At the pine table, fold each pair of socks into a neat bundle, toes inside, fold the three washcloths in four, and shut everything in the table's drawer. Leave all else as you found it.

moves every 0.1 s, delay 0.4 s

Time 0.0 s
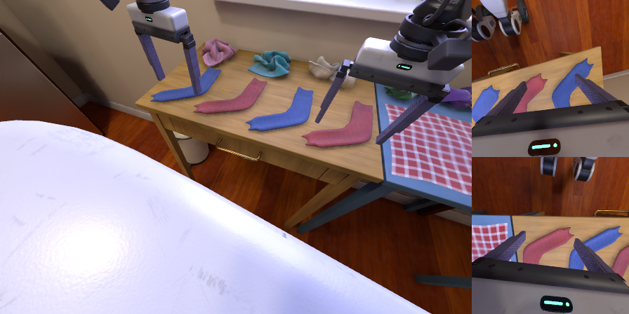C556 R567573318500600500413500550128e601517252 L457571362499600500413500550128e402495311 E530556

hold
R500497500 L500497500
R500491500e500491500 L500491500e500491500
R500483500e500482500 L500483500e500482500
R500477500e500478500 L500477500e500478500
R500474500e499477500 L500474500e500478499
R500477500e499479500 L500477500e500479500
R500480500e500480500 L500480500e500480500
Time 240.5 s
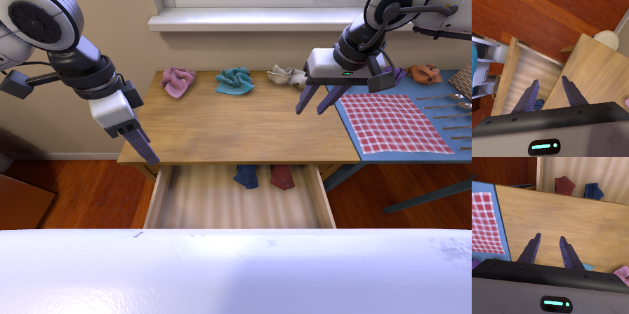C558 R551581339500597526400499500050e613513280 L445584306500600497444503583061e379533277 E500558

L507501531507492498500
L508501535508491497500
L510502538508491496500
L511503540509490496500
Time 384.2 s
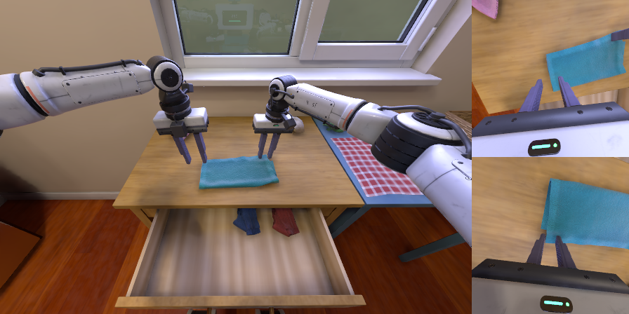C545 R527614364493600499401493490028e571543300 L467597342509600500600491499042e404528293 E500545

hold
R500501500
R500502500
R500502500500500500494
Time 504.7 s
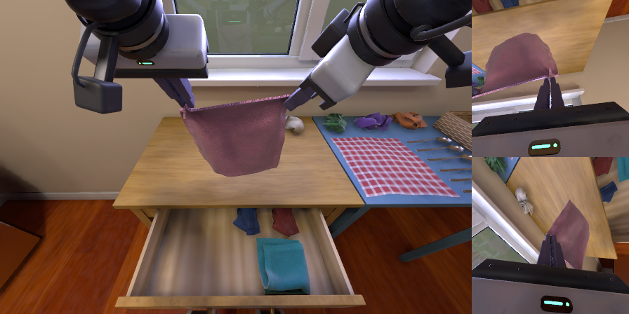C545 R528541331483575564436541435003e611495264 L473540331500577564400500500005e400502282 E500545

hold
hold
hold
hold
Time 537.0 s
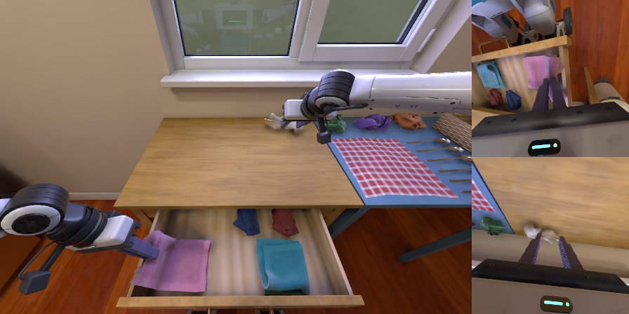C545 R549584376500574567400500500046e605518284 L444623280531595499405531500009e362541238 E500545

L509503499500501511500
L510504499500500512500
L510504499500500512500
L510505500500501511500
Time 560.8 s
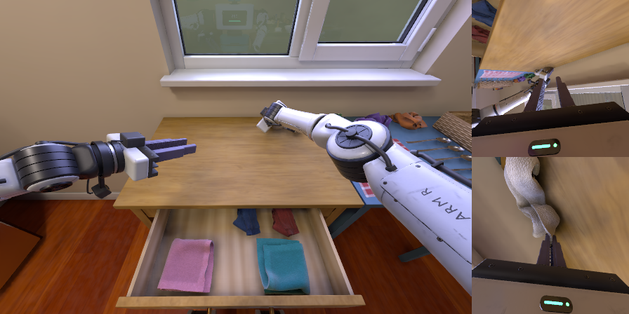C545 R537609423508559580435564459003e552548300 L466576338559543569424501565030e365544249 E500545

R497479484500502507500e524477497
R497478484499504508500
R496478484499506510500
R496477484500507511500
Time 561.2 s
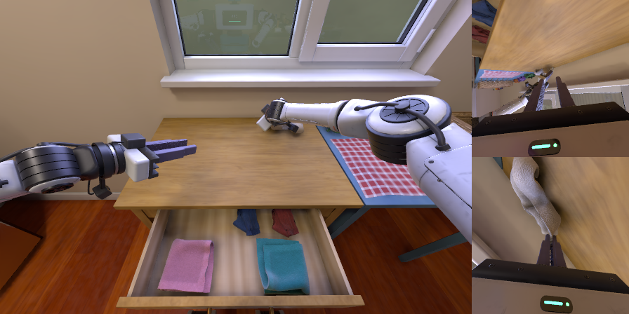C545 R536603418505558581429560462003e564537301 L466577338559543569424501565030e365544249 E500545

R496474484500508512500
R496473484499509513500
R496472484499509513500
R496472484499509513500
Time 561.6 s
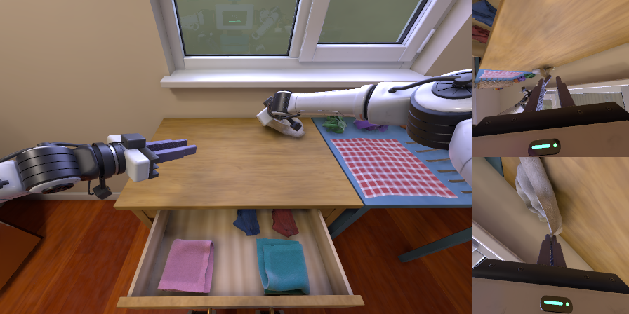C545 R534593410503559581419549467003e574528300 L466577338559543569424501565030e365544249 E500545

R496471484499509514500
R496470484499510515500
R496471484499510515500
R495472485499510514500
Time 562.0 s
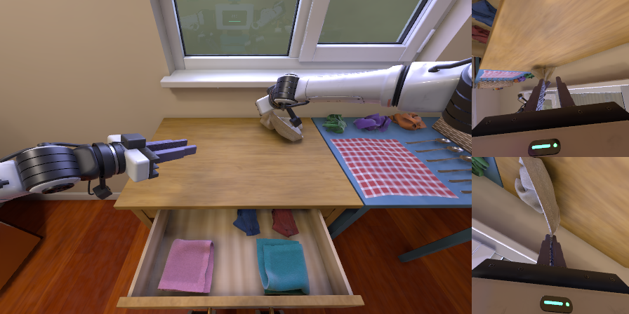C545 R533581403502560580408532479003e580520297 L466577338559543569424501565030e365544249 E500545

R495472486499511514500
R495473486499511515500
R496474487499511515500
R496475488499512515500
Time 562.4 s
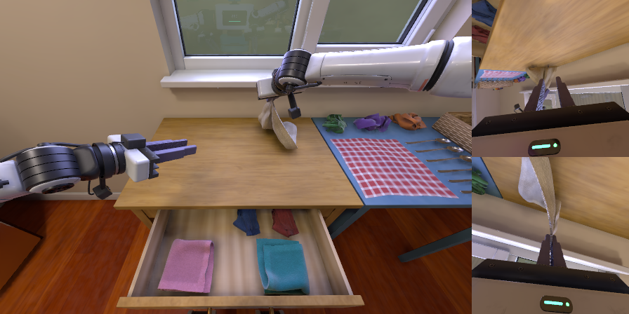C545 R531568396501561579401510493003e585514294 L466577339559543569424501565030e365544249 E500545

R494476488500512514500
R494476488500512514500
R495476488499512515500
R495477489499512515500
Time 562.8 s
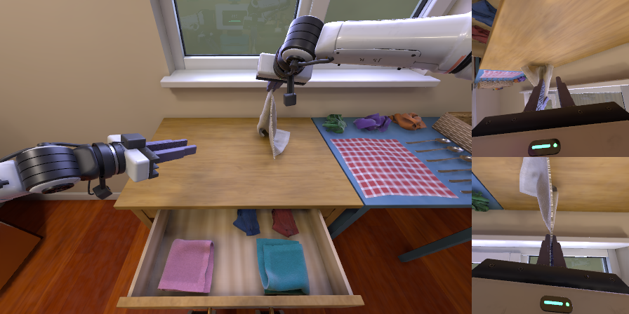C545 R529556390500562578401488510003e588510291 L466577339559543569424501565030e365544249 E500545

R495479490499511514500
R495480490499511514500e497490496
R496480490499512514500
R496481491499512514500
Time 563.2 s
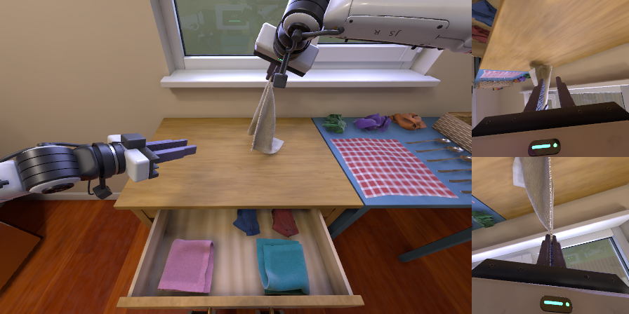C545 R527545385501563578410466528003e588506289 L466577339559543569424501565030e365544249 E500545

R496483492500511514500
R497484493500511513500
R498484493499511513500
R497485493499511513500
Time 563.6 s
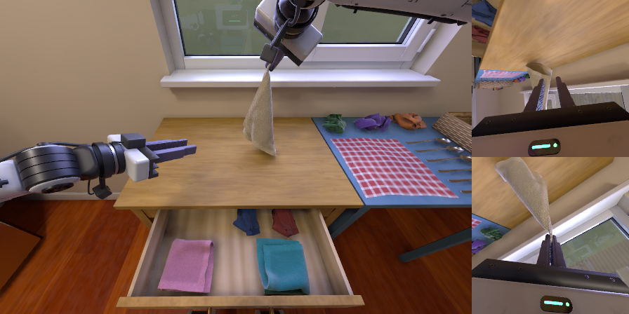C545 R524536380501564577426449543003e587502288 L466577339559543569424501565030e365544249 E500545

R498487493499510512500
R498488493499510511500
R498488494500510511500
R498489495500509511500
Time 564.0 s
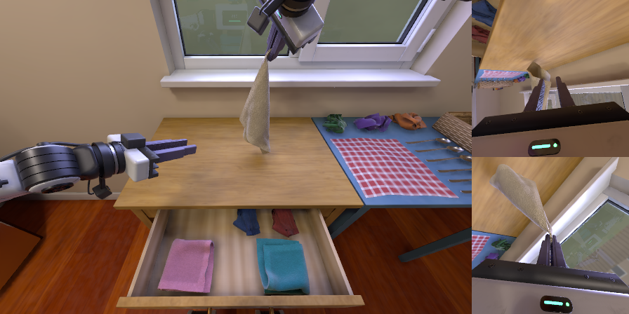C545 R523528377501565576446436555003e586500287 L466577339559543569424501565030e365544249 E500545

R499490495499509510500
R499491496499509510500
R498492496500508509500
R498493497500507508500
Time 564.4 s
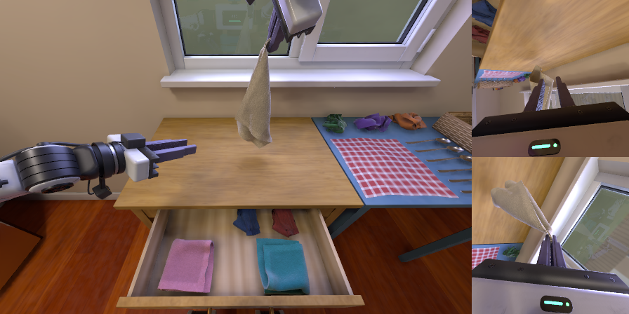C545 R522523374501565576467429562003e585498286 L466577339559543569424501565030e365544249 E500545

R499493497499507508500
R499494497499506508500
R499495497500505506500
R500497498500503504500
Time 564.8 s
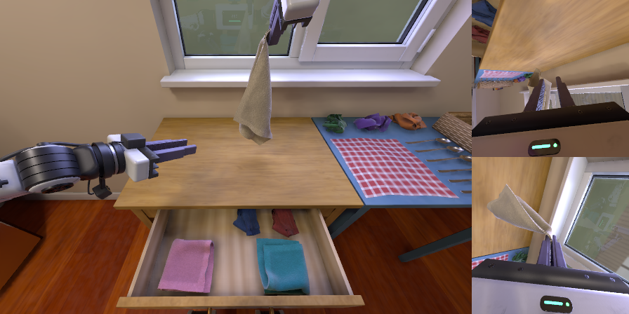C545 R521519372501566575486426566003e584496286 L466577338559543569424501565030e365544249 E500545

hold
hold
hold
hold
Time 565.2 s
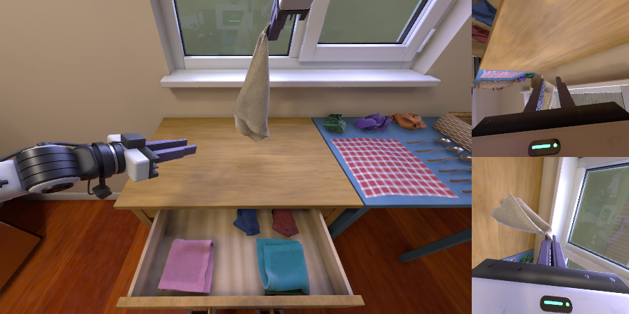C545 R521517371501567574499426567003e583496286 L466577338559543569424501565030e365544249 E500545

hold
R500500500500501500500
hold
hold
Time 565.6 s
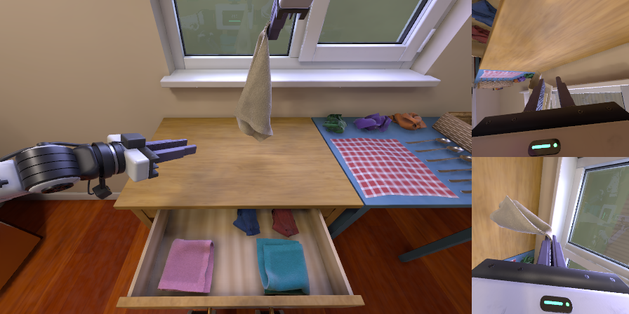C545 R521517371500567574500426567003e583496285 L466577338559543569424501565030e365544249 E500545

hold
hold
hold
hold
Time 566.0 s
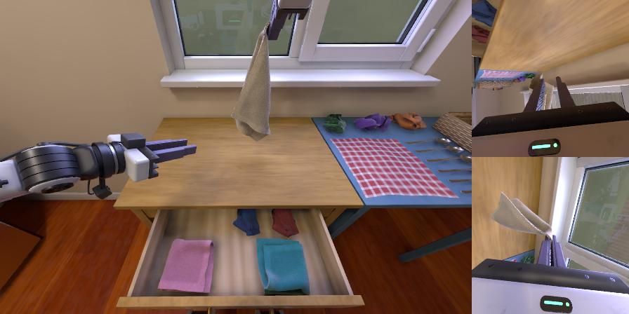C545 R521517371501567574500426567003e583495286 L466577338559543569424501565030e365544249 E500545

hold
hold
hold
hold
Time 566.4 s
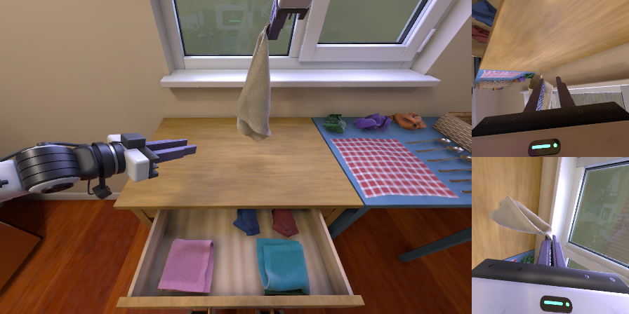C545 R521517371501567574500426567003e583495286 L466577338559543569424501565030e365544249 E500545

hold
hold
hold
hold
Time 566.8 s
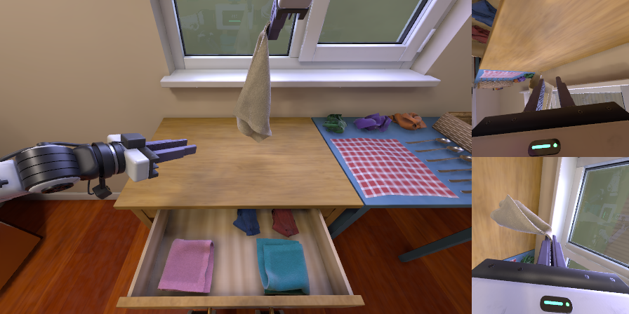C545 R521517371501567574500426567003e583495286 L466577338559543569424501565030e365544249 E500545

hold
hold
hold
hold
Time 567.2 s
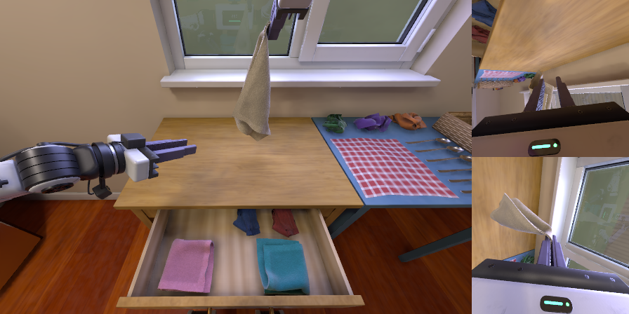C545 R521517371501567574500426567003e583495286 L466577338559543569424501565030e365544249 E500545

hold
hold
hold
hold
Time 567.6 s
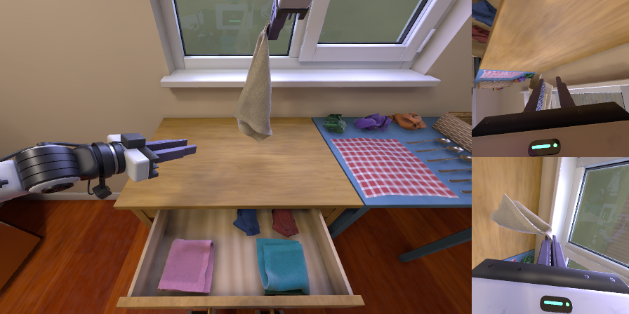C545 R521517371501567574500426567003e583495286 L466577338559543569424501565030e365544249 E500545

hold
hold
hold
hold
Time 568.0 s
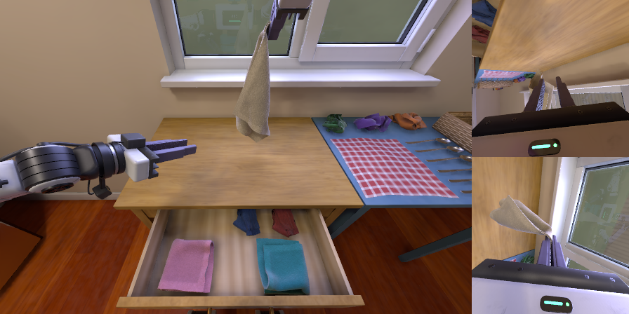C545 R521517371501567574500426567003e583495286 L466577338559543569424501565030e365544249 E500545

hold
hold
hold
hold
hold
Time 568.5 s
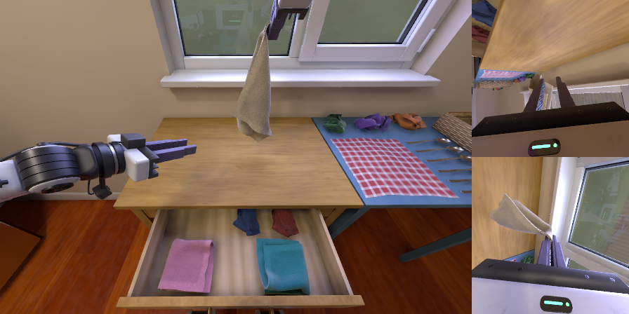C545 R521517371501567574500426567003e583495286 L466577338559543569424501565030e365544249 E500545

hold
hold
hold
hold
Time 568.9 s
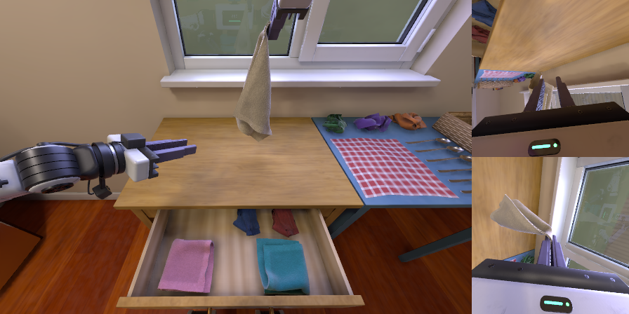C545 R521517371501567574500426567003e583495286 L466577338559543569424501565030e365544249 E500545

hold
hold
hold
hold
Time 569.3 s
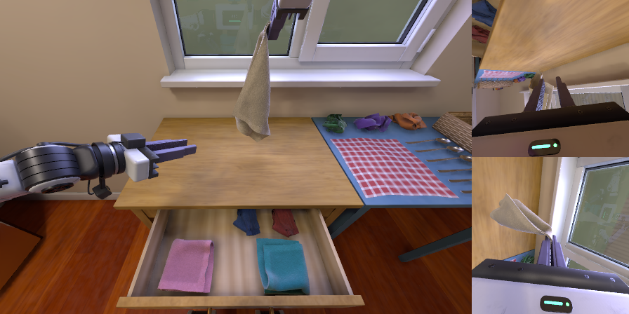C545 R521517371501567574500426567003e583495286 L466577338559543569424501565030e365544249 E500545

hold
hold
hold
hold
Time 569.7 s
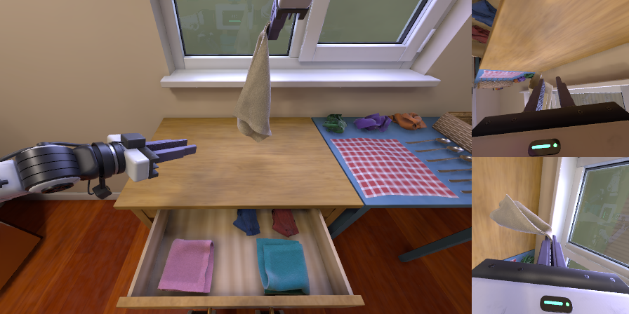C545 R521517371501567574500426567003e583495286 L466577338559543569424501565030e365544249 E500545

hold
hold
hold
hold
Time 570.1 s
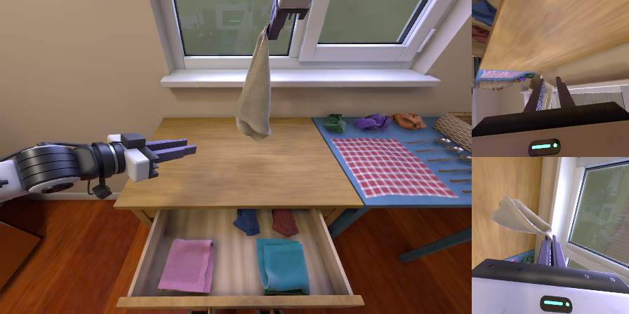C545 R521517371501567574500426567003e583495286 L466577338559543569424501565030e365544249 E500545

hold
hold
hold
hold
